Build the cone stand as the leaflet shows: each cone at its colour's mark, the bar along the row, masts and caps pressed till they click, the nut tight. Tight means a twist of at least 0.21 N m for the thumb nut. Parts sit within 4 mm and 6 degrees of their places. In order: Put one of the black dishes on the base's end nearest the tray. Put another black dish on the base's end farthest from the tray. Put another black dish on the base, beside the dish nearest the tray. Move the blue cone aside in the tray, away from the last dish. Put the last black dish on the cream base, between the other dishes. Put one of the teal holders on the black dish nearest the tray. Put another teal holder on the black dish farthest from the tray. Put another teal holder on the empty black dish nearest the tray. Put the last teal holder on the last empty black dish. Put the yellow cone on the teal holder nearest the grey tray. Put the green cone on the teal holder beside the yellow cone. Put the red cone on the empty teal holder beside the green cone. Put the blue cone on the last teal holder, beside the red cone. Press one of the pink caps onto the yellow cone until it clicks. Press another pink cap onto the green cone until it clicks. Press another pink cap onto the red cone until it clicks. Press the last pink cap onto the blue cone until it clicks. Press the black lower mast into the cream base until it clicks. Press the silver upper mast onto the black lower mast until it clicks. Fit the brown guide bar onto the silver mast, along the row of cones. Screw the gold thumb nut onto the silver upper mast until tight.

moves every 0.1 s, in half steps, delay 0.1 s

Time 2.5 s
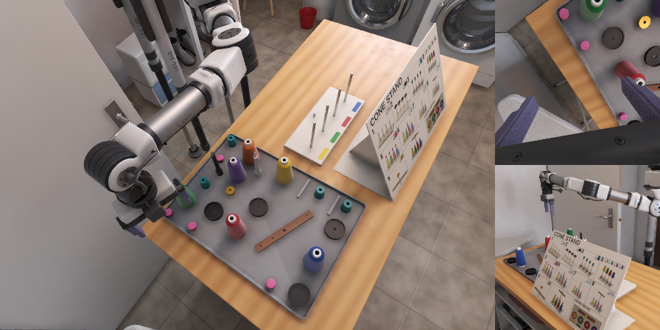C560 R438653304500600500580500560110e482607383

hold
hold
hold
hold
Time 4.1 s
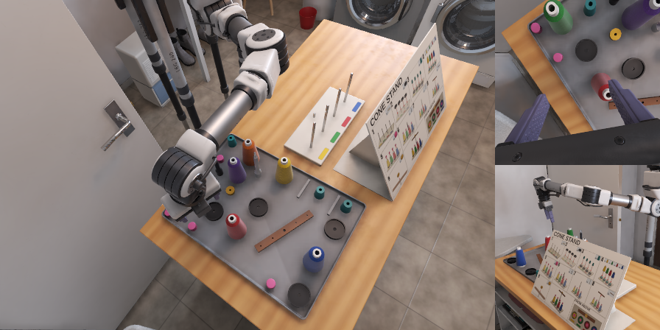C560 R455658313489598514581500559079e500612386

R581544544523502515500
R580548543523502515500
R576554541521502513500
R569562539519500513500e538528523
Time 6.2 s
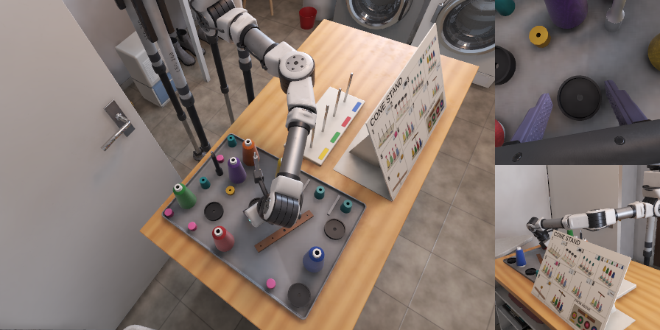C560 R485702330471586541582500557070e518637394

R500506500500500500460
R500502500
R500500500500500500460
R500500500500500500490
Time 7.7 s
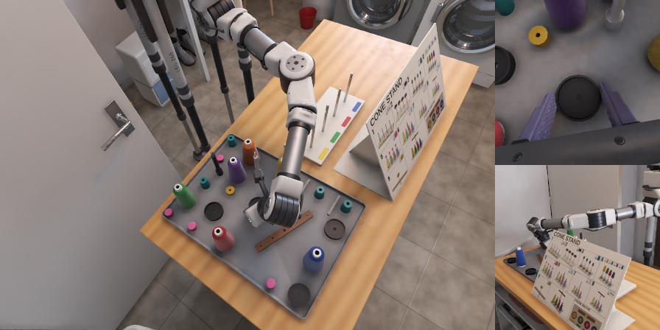C560 R485702330471586541582500557057e519637395

R543422514500510500500
R559420521500514500500e518440519
R570424528500516500500e520434525
R575430531500520500500e516434523
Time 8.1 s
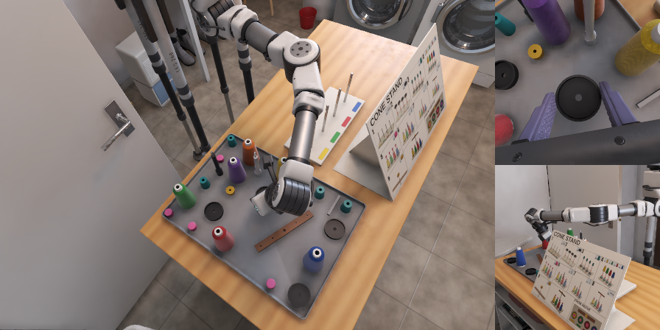C560 R492688333473587542585500553057e522628398

R578436537502522499500e516438528
R577438543502522499500e520446533
R575442552501522502500e527456542
R570446562501524502500
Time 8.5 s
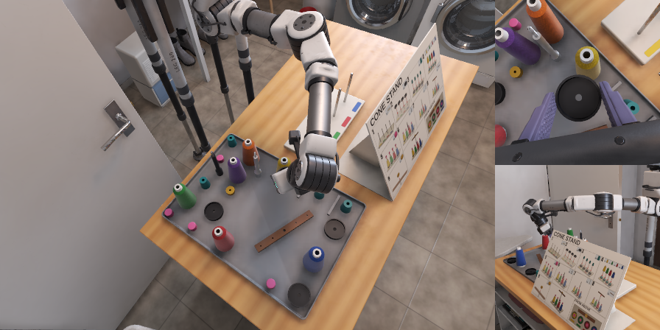C560 R509672341481587546592500538057e526615404

R563450573500526500500
R555454579502526499500
R547460588502524499500
R537466591503524500500
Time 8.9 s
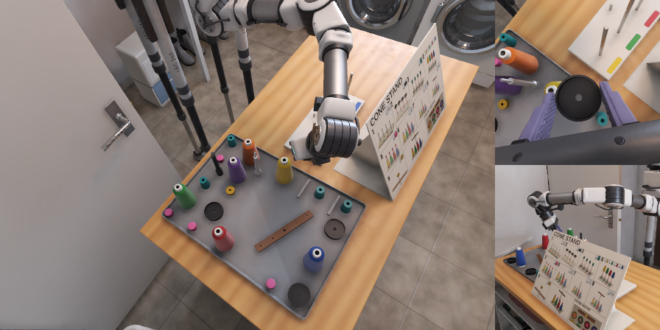C560 R523662355489587549598500521057e534607417

R530478592501524502500e529464585
R523488585500522500500
R517506567500516500500
R509520545500510500500
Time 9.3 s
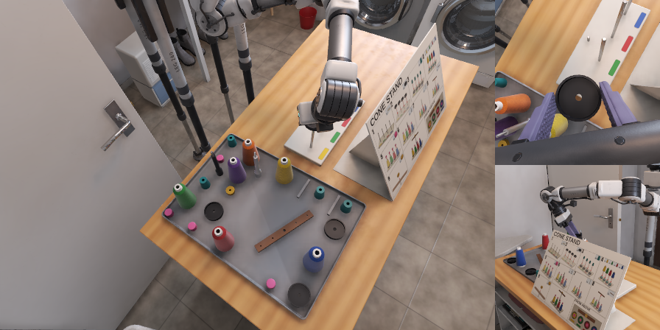C560 R529657374497587550600500504057e540600434

R505528522
R502528506
R500518500
hold
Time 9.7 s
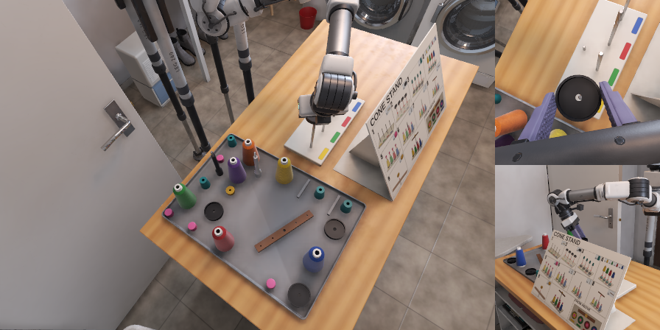C560 R531661380500587550600500500057e542601440

hold
hold
R500504500
R500508500502502499500
R500512500
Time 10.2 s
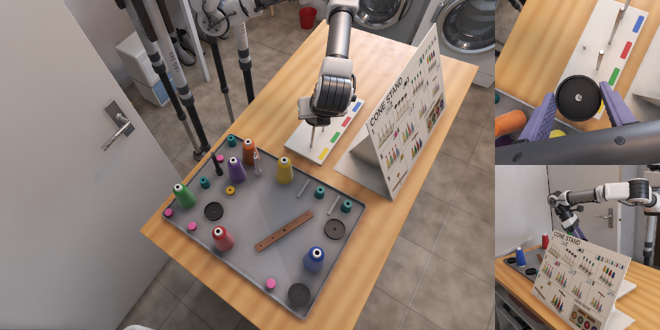C560 R530662380500587550600500500057e542602440

R500516497
R502518499
R500520500
R500520500
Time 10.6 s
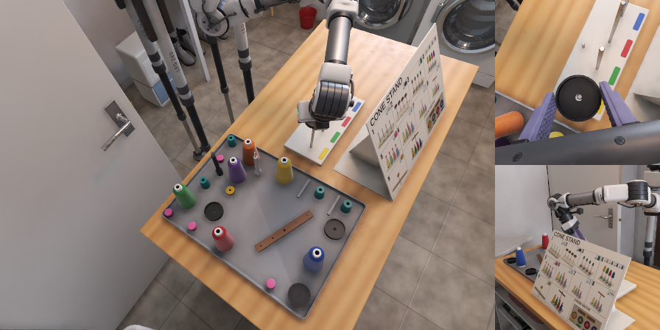C560 R530666379501586551600500499057e543603439

R500524500
R500540500
R500558500
R500570500e506530492
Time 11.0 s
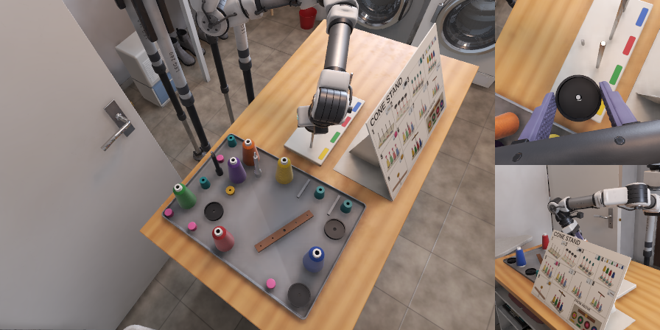C560 R530671380501586550600500499057e544606438

R500574500e506532492
R500576500e506536492
R500576500
R500566500
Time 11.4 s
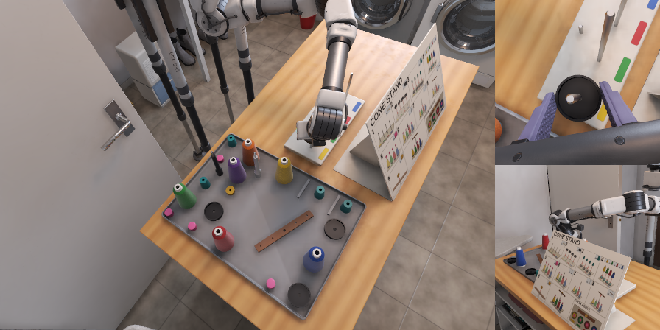C560 R530686380501586551600500499057e545613437

R500554500
R500538500
R500524500500500500510
R500512500498500501509
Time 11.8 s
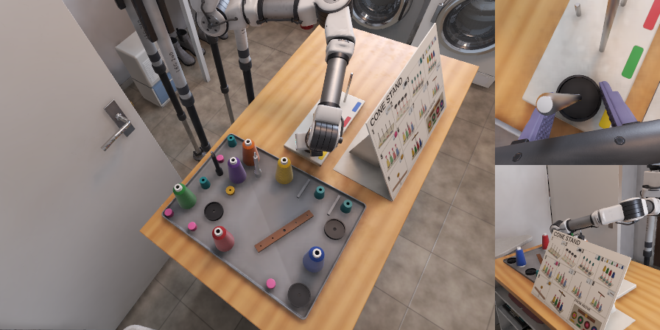C560 R530698380501586551600500499057e546620435

hold
hold
R500500500
hold
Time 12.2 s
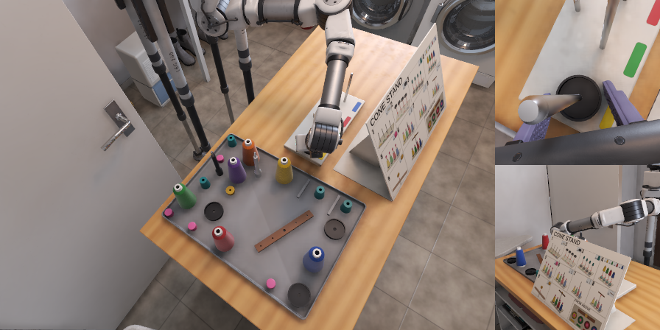C560 R530700380500587550600500499066e546621435

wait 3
R500488500
R500472500
R500444500
R499422498
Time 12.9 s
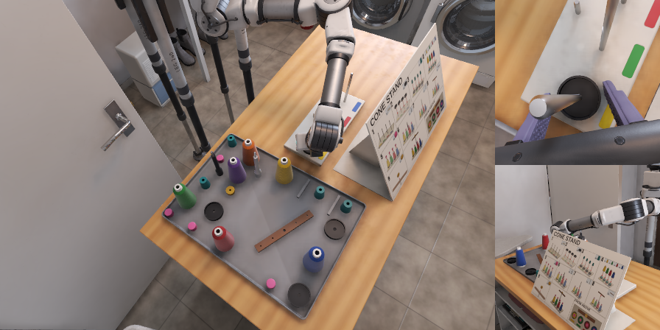C560 R530697380500587550600500499066e546619436

R493404495500496500500
R485398492500492500500
R470400483503484500500e481448490
R454408473503476500500
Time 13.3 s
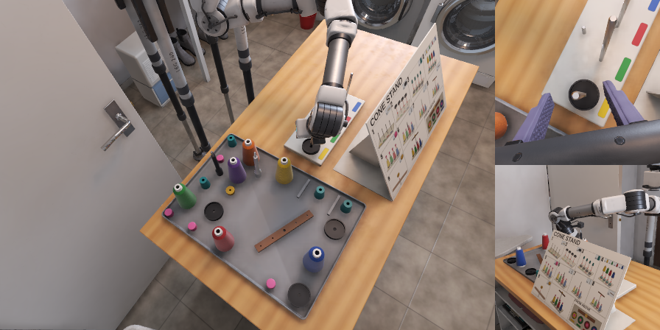C560 R529679379499587550600500502066e545610437

R441422463500470500500
R433438460500464500500
R429456458500462500500
R429468455501462502503e478486464
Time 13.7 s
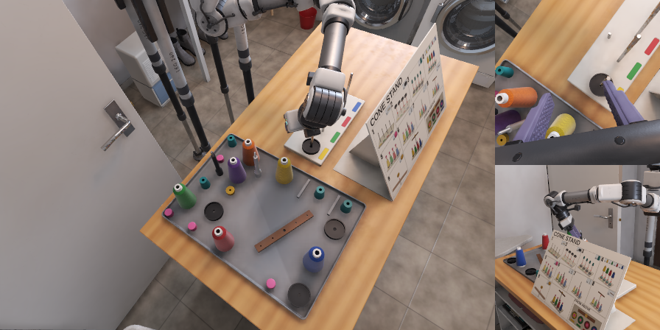C560 R520664373491587549598500518066e540603432

R429480455501462502500e478488464
R429486455500462500500e480492470
R429494455498462501500e484496472
R429498455498462501500e485500473
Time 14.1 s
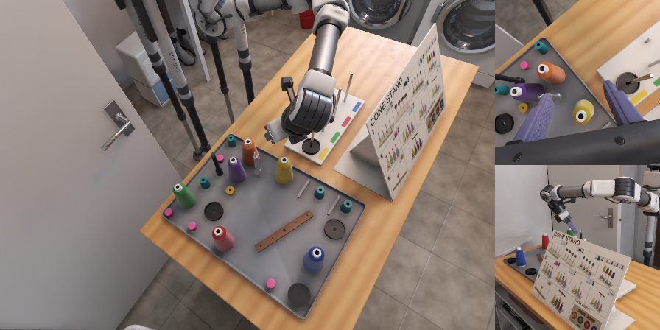C560 R503657363476586545588500547066e536600425

R429506455500462500500e485500476
R428510454500462500500
R429514452498462501500e493522472
R430518454498462501500e497530474
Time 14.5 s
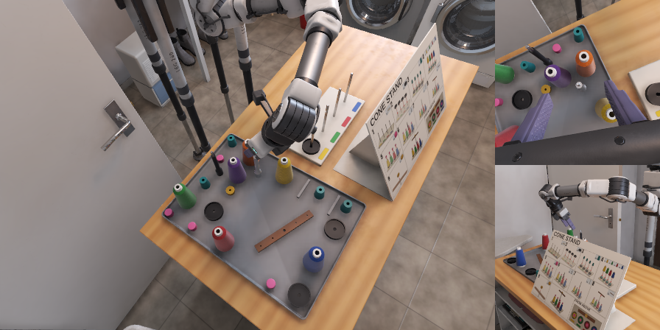C560 R490657355467586538574500567069e532600419

R432524452498462501500
R432526452500462500500
R430534454500462500500
R430540454497462500500
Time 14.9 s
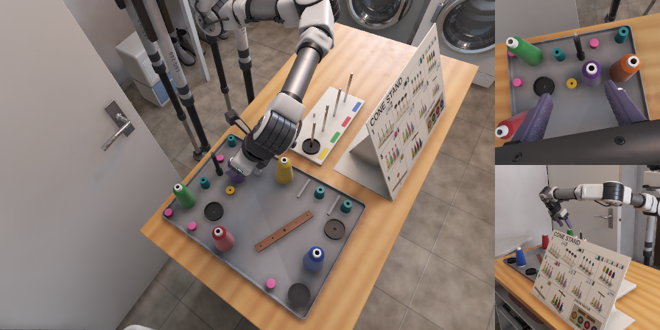C560 R476661345457586527554500584069e530605413

R432550452497462500500
R432558452498464501500e477510469
R439572457500466500500e479520468
R448580463500470500500e481524471
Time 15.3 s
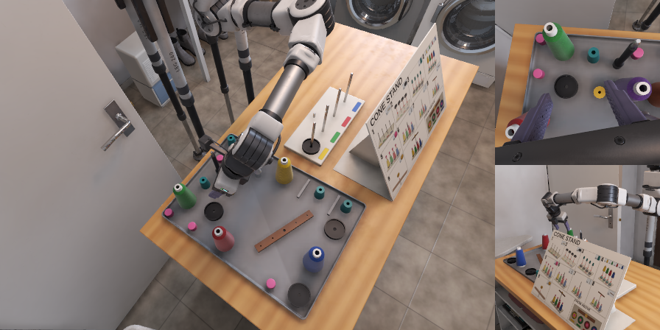C560 R461670335452586515529500596069e526608407

R465586474498478501500
R479580484497488500500
R489564493499494498500
R496540498
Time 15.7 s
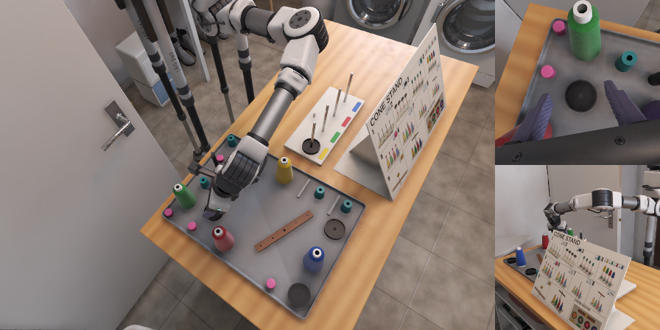C560 R452689328450586506510500599069e523614401

R503520500
hold
hold
hold
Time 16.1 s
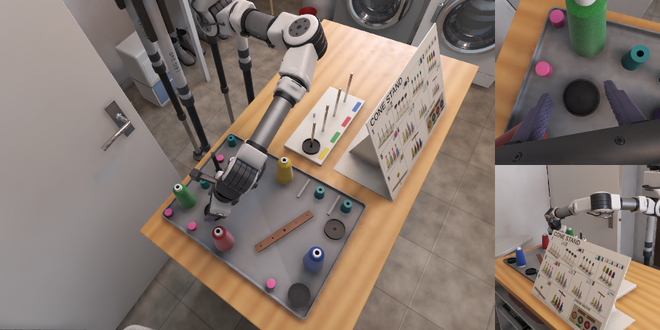C560 R451694328450586505509500600069e523617400

R500508500
R500518500
R500532500
R500538500
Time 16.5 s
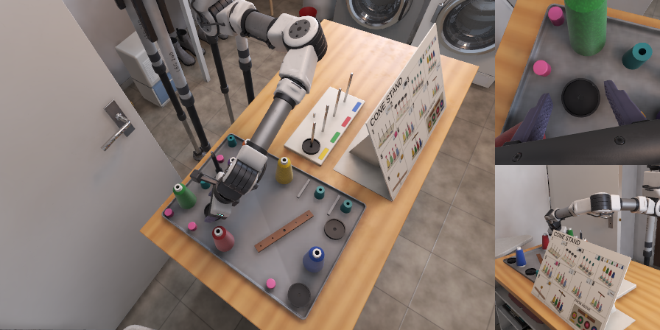C560 R451696328450586505509500600069e523618400

R500534500
R500522500500500500460
R500510500500500500460
R500504500500500500460
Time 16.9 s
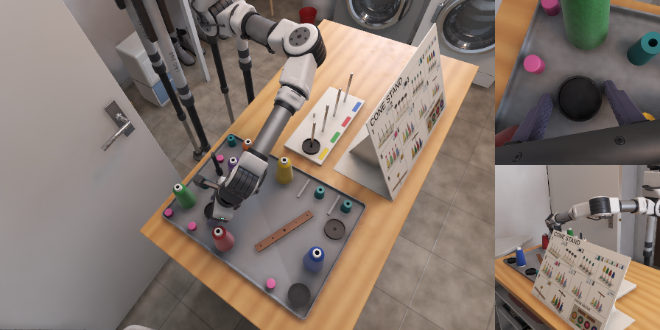C560 R451702328450586505509500600069e523622399

R500502500500500500460
R500502500500500500490
R500502500500500500490
R500502500500500500490
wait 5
R500488500
R501470502
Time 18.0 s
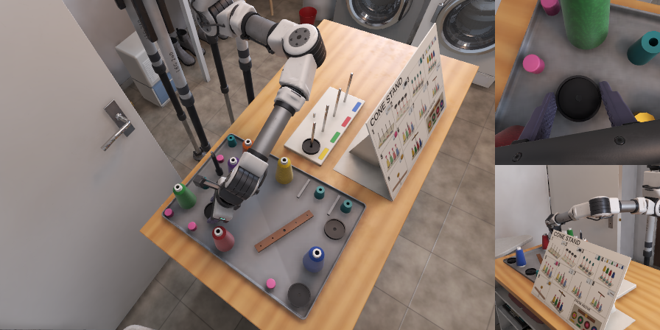C560 R451703328450586505509499600057e523622399

R505440503498498501500
R512418511500496500500e512446527
R526404522500492500500e522436542
R538402533500488500500e530432558
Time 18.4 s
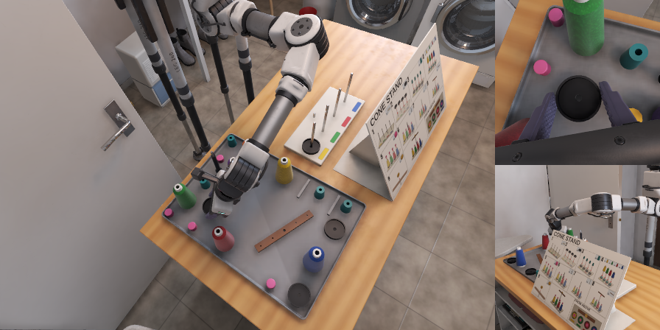C560 R452692329450586504508500600057e525615402

R553410545500486500500e544450575
R562422553501484502500e552474584
R570434559501480502500e558494595
R575440562501478502500e554494603
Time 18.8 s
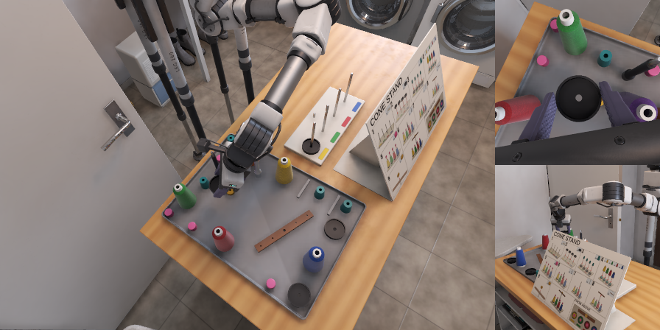C560 R460675336450587499499501600057e533605417

R579448567502478499500e551504606
R580454569502478499500e541500609
R580460569501476502500e532498611
R583464569501476502500e528510612
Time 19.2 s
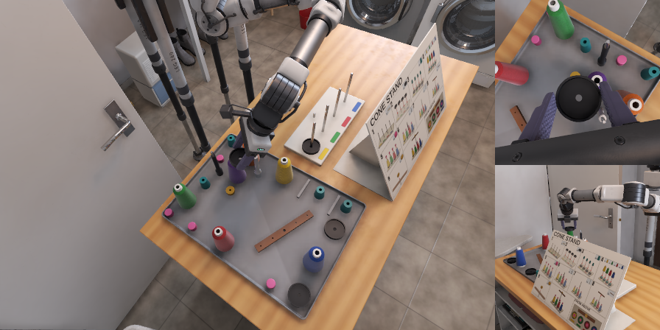C560 R476663349451587492484500599057e543604439

R584468570500476500500e522514614
R587472571500476500500
R586476572502476499500
R587478573503476500500
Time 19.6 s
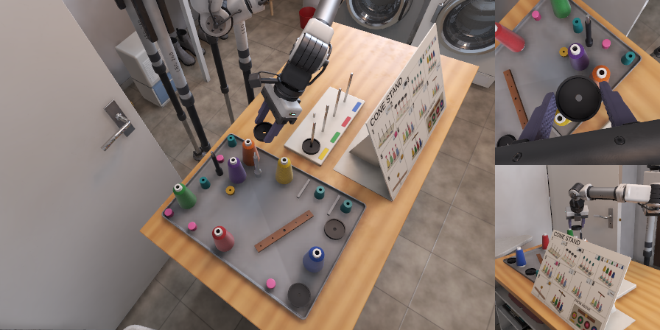C560 R493656363453586483467501594057e547605463

R587482573501476502500
R588484572500476500500e480500605
R588488572502474499500e474498597
R587490573502474499500e470500592
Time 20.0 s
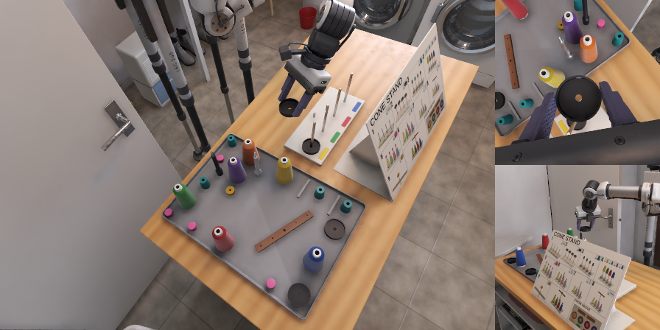C560 R514651380457586474449500586057e545606486

R588494575500476500500e468506584
R590496574500476500500
R590500574500474500500
R590502574502474499500
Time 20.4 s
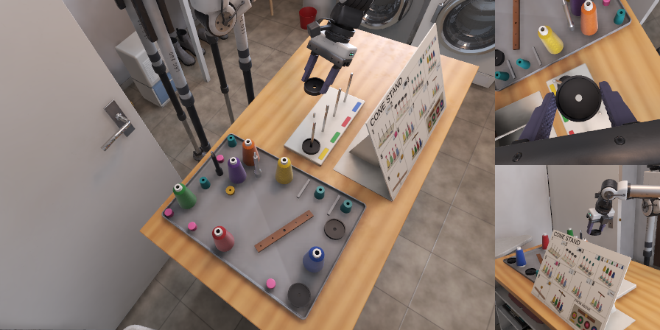C560 R532649396462586466434501575057e538607504

R588508575500474500500
R587514573500476500500
R584524570500476500500e472514544
R579532564503478500500
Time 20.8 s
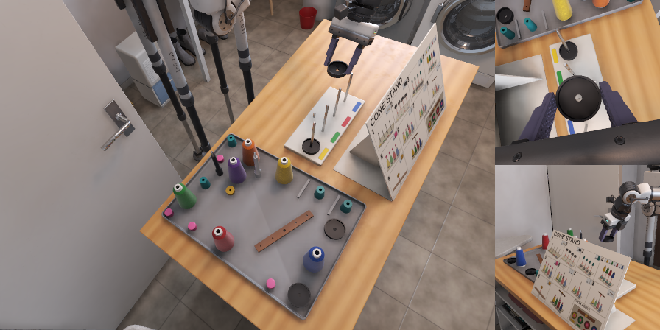C560 R548650409468586461423501563057e532611517

R561540551503482500500
R541546534502488499500
R523546518
R508536506500498500500
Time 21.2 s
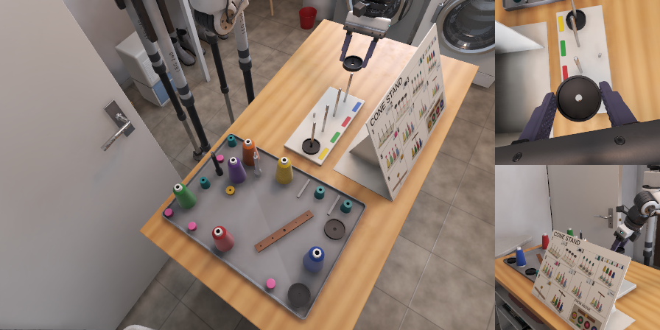C560 R563658422474587457414500551057e528614522

R500520500
hold
R500500500
R500500500
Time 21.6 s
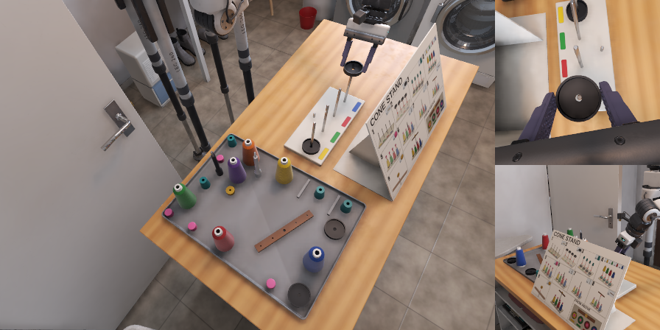C560 R564663423475587457414500550057e528617523

hold
R500504500
R500506500
R500510500
R500514500
R499518498
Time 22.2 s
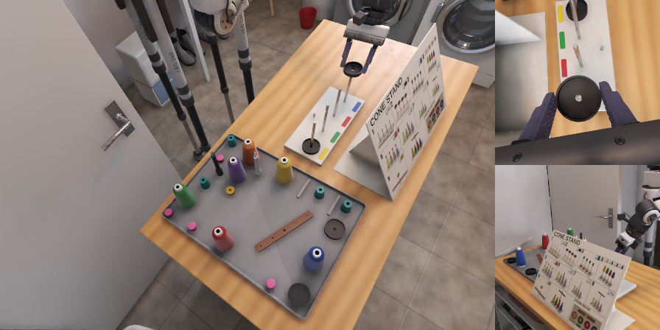C560 R564665423474587457414500550057e529617523

R499518498
R500524500
R500534500
R500550500
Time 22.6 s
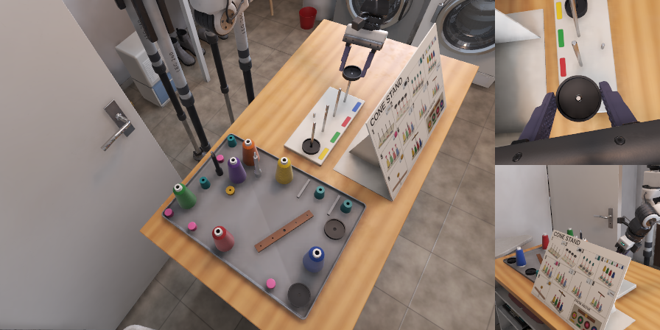C560 R564669422475587457414500550057e529619523

R500562500
R500568500
R500570500e504530499
R500568500e503528500
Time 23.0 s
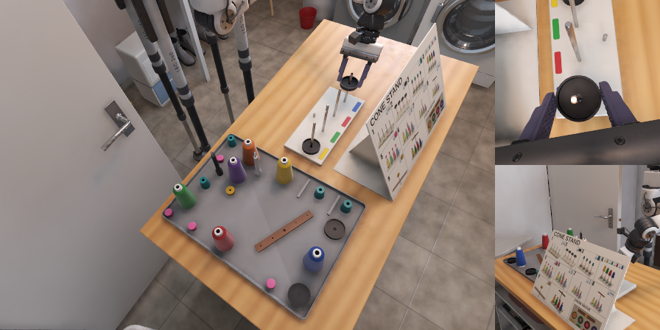C560 R564681422474586457414499550057e530625523

R501566502e501530502
R501558502e503526500
R500546500
R500532500
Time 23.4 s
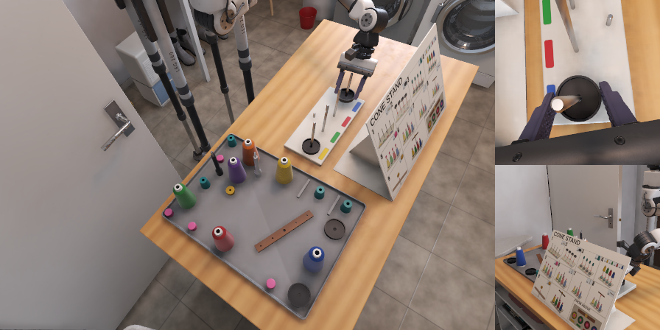C560 R564694422474586457414499550057e530632523

R500520500500500500510
R501510502500500500509
R500504500
hold
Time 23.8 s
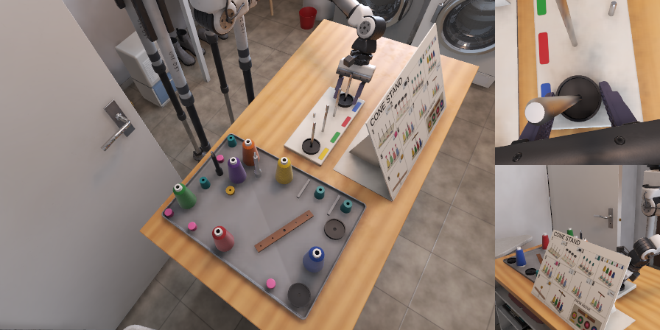C560 R564699422474586457414499551057e531634523

hold
hold
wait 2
R500488500
R500470500
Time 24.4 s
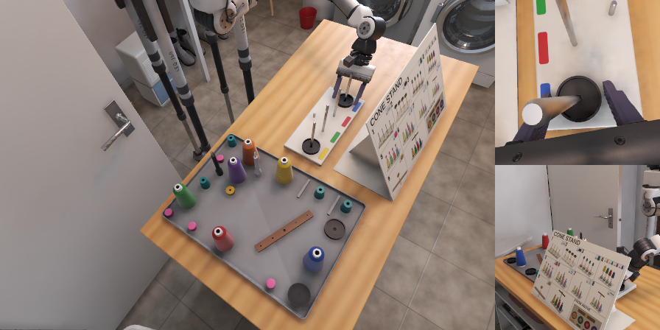C560 R564699422474586457414499550066e531634523

R500442500
R499418496499498498500
R493402485499494498500
R484398474500490500500
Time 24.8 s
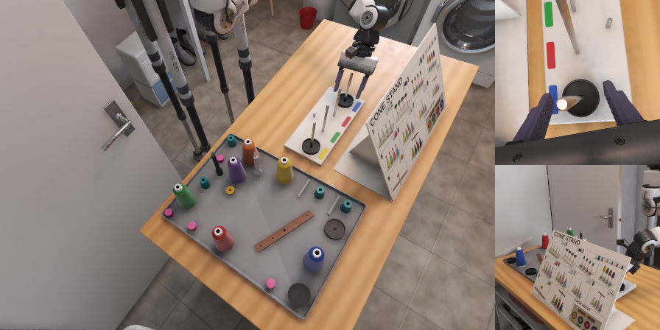C560 R564688422475586457413500550066e530629523

R474400459500486500500
R469406447500482500500
R466414437498478501500e501432476
R464422431498474501500
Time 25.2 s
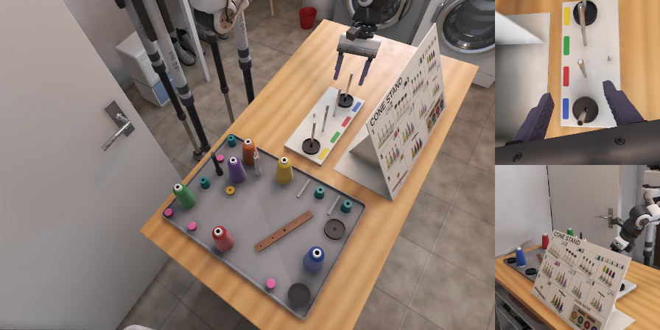C560 R559668414480587454409500541066e530617522

R460430424500472500500
R458434418500470500500e512452459
R458440415498468501500e522474451
R460446411498466501503e532490442
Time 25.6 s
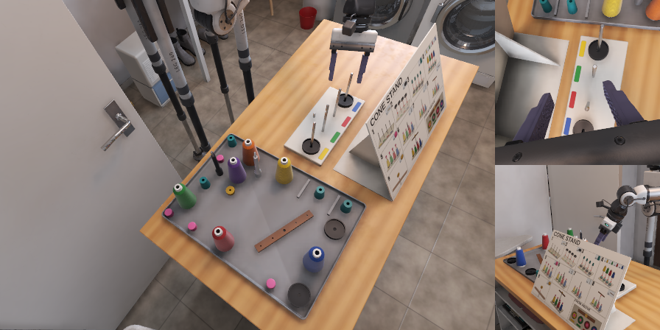C560 R553654401488587452403500525066e531603514

R462452407500466500500e541498430
R464456403499466498500e546504415
R469462401499464498500e544506403
R475466398498462501500e539502390
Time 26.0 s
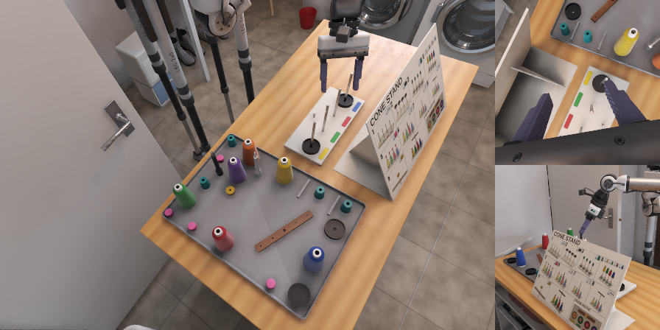C560 R544643383499587450400500502069e538601499

R478472396498462501500e531498381
R483478392500462500500e522494373
R487486391499462498500e514500366
R493492391499460498500e507510364
